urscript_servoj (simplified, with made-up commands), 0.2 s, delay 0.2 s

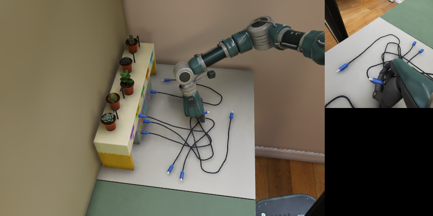R joints 40 61 -60 73 96 -81 -74, 412 -375 38, -33 -26 -91, 6 95 -29, 2, tips 18 34 106, 19 56 108, 6 45 63, -10 42 56, -22 42 51. Torso joints 790. Base. Camera 632 421 1134, -4 -61 -79, -99 14 -5
servoj([0.7065, 1.0617, -1.0472, 1.2813, 1.6784, -1.4114, -1.2962])
rq_move(250)
set_thumb([0.018, 0.034, 0.106])
set_index([0.019, 0.056, 0.108])
set_middle([0.006, 0.045, 0.063])
set_ring([-0.010, 0.042, 0.056])
set_little([-0.022, 0.042, 0.051])
set_torso([0.790])
set_base([0.000, 0.000, 0.0000])

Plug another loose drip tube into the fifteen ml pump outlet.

servoj([0.6492, 1.1228, -0.9942, 1.3377, 1.6057, -1.1442, -0.6579])
rq_move(255)
set_thumb([0.019, 0.042, 0.101])
set_index([0.021, 0.047, 0.102])
set_ring([-0.010, 0.042, 0.057])
set_little([-0.021, 0.042, 0.051])
set_base([0.000, 0.000, 0.0005])
